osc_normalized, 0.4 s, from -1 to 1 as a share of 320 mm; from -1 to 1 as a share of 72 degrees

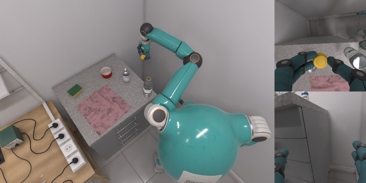R 367 52 702, 42 91 0, 90 -42 -5, 126, tips 0 -75 146, 12 74 147, -12 74 147. L 485 329 1130, 14 6 -99, -78 -61 -15, 22, tips 0 22 146, 12 -15 146, -12 -19 145. Camera -299 286 1925, 53 6 -85, 10 -99 -1

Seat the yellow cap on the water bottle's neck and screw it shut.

[0.000, 0.000, 0.000, 0.000, 0.000, 0.000, -1.00, 0.000, 0.000, 0.000, 0.000, 0.000, 0.000, 0.000, 0.000, 0.000, -0.282, -0.056, 0.061, -0.026, 0.059, -0.002, 0.88, 0.000, 0.000, 0.000, 0.000, 0.000, 0.000, 0.000, 0.000, 0.000]
